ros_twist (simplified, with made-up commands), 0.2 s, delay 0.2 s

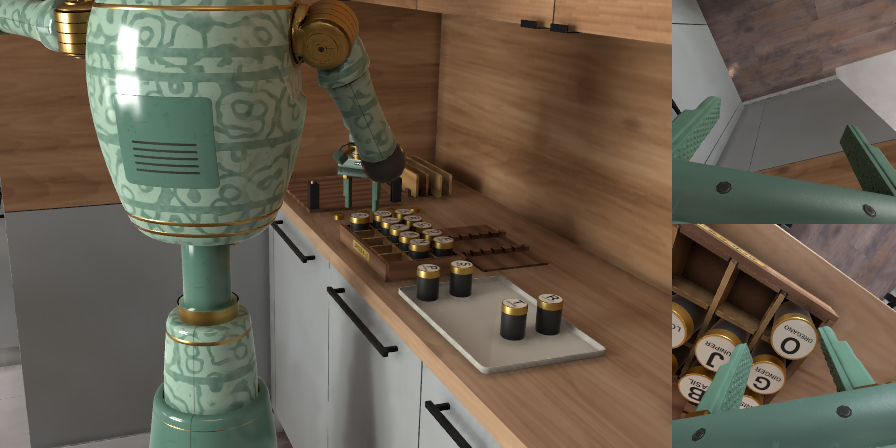R 440 -240 107, 0 -1 -100, 25 97 -1, 62. L 426 370 363, 0 0 -100, 0 100 0, 110. Base. Camera -1503 -577 674, 93 19 -30, 21 -98 1

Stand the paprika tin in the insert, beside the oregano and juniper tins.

right_twist: {linear: {x: -0.187, y: -0.113, z: 0.056}, angular: {x: -0.01, y: -0.01, z: -0.11}}
right_gripper: {position: 0.062}
left_twist: {linear: {x: 0.000, y: 0.000, z: 0.000}, angular: {x: 0.00, y: 0.00, z: 0.00}}
left_gripper: {position: 0.110}
cmd_vel: {linear: {x: 0.000, y: 0.000}, angular: {z: 0.00}}
